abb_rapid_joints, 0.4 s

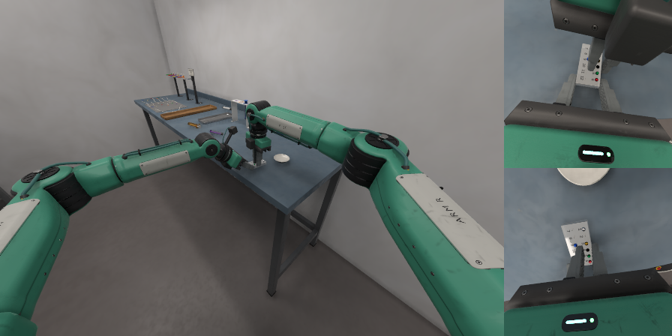R joints 99 2 -94 48 -82 92 -80, 747 11 885, 2 1 -100, -81 -59 -2, 13. L joints 88 35 -87 90 88 -42 0, 737 49 876, 45 -62 -64, -81 -59 0, 39. Torso joints 456. Camera 145 5 1265, 82 4 -56, 5 -100 0
T_ROB_R: MoveAbsJ [98.7,1.9,-94.1,47.8,-81.5,91.5,-80.1], vmax, fine, tool0;
T_ROB_R: g_MoveTo 13.4;
T_ROB_L: MoveAbsJ [87.7,35.5,-87.0,89.9,87.7,-41.6,0.4], vmax, fine, tool0;
T_ROB_L: g_MoveTo 39.2;
Set_torso [455.6];

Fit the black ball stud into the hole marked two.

T_ROB_R: MoveAbsJ [98.7,1.7,-94.1,47.4,-81.5,91.6,-79.7], vmax, fine, tool0;
T_ROB_R: g_MoveTo 10.4;
T_ROB_L: MoveAbsJ [87.7,35.5,-87.0,89.9,87.7,-41.7,0.4], vmax, fine, tool0;
T_ROB_L: g_MoveTo 31.4;
